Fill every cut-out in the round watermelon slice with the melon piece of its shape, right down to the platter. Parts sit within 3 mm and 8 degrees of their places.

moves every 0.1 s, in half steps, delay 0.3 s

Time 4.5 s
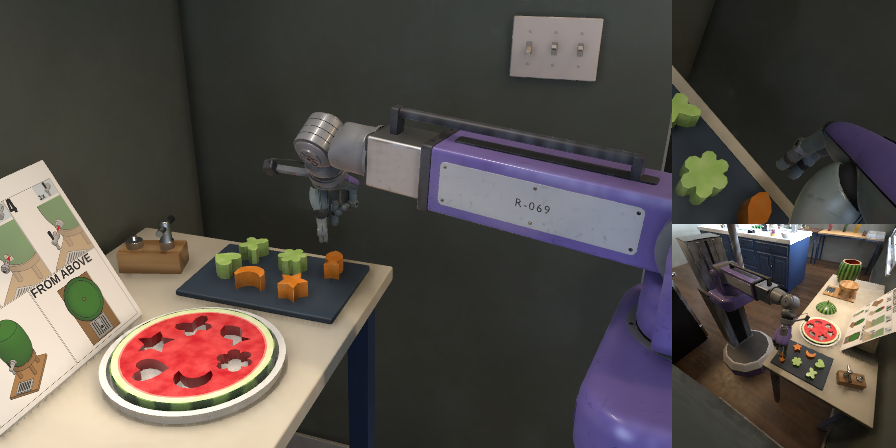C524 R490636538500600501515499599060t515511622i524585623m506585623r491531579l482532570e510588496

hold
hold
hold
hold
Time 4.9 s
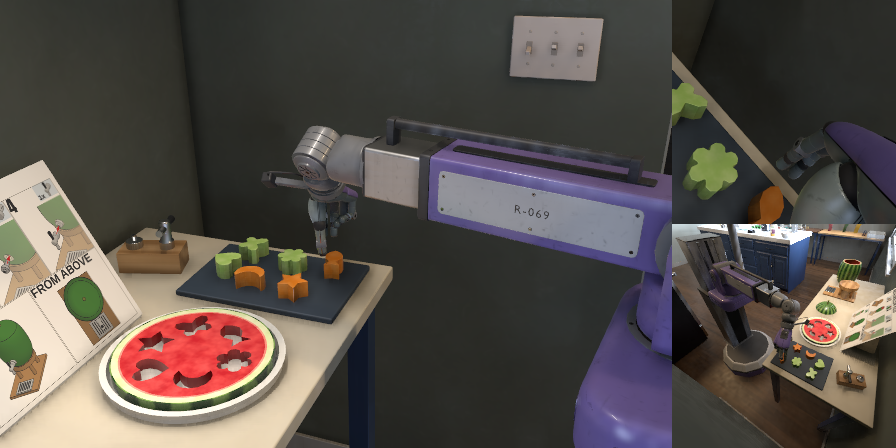C524 R490639538500600500515500599060t515511622i524585623m506585623r491531579l482532570e511589496

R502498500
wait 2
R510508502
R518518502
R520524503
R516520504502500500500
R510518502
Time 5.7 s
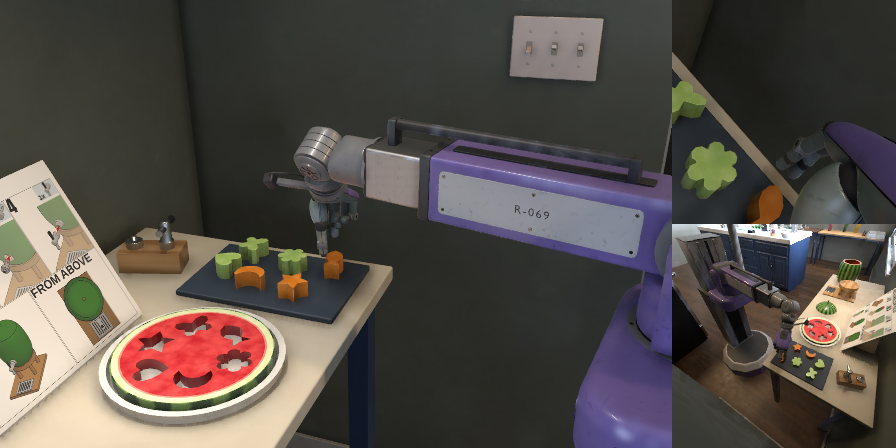C524 R492641538500600500515500599060t515511622i524585623m506585623r491531579l482532570e512590497

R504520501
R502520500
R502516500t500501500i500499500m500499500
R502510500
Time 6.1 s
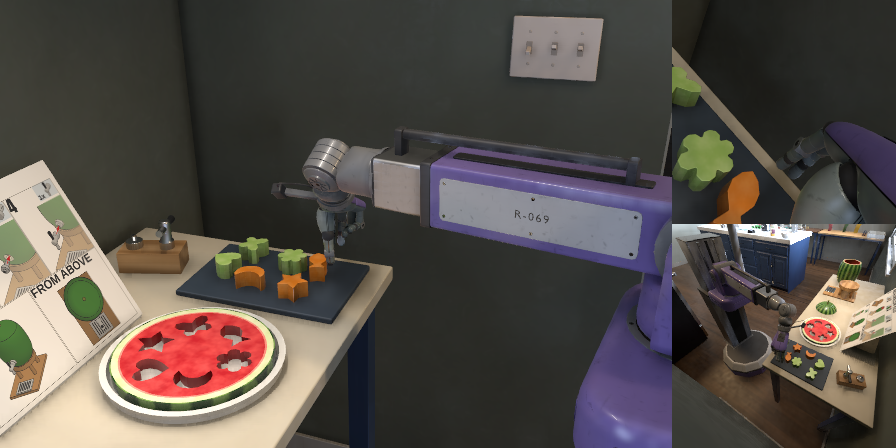C524 R494645539500600500515500599060t515511622i524585623m506585623r491531579l482532570e514593497

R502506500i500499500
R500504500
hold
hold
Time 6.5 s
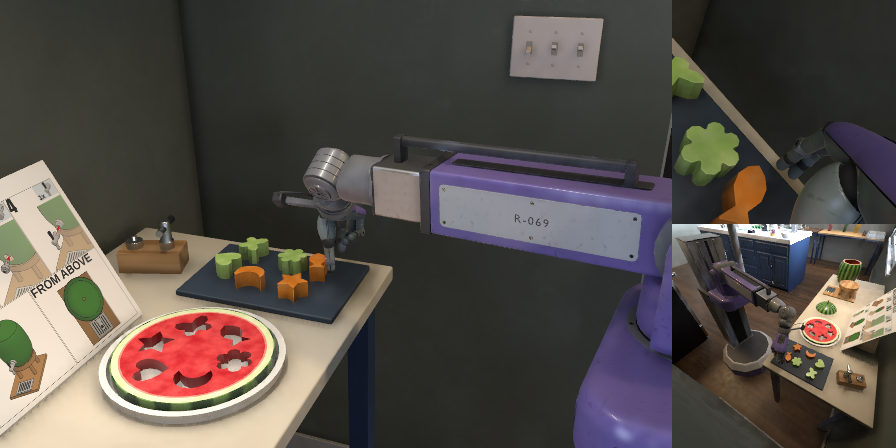C524 R494648539500600501515500599058t515511622i524584623m506584623r491531579l482532570e514597497

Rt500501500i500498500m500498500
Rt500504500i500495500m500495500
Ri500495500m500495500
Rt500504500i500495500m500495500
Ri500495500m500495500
